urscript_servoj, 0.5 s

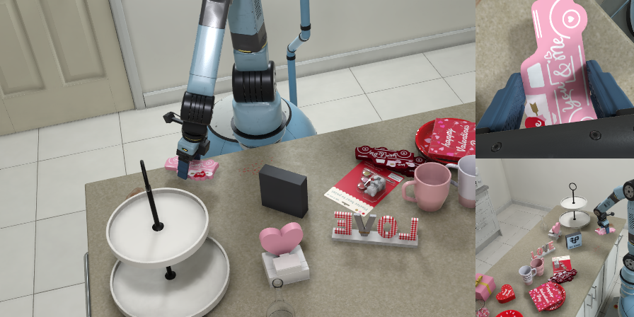R joints 17 5 -15 134 -21 44 -71, 474 -266 66, -14 -22 -96, -80 59 -2, 68. Camera 1947 -305 1321, -76 9 -65, 20 97 -10
servoj([0.3036, 0.0789, -0.2668, 2.3349, -0.3599, 0.7620, -1.2356])
rq_move(70)

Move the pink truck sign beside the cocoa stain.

servoj([0.3552, 0.1365, -0.3291, 2.2668, -0.2675, 0.8602, -1.0517])
rq_move(97)
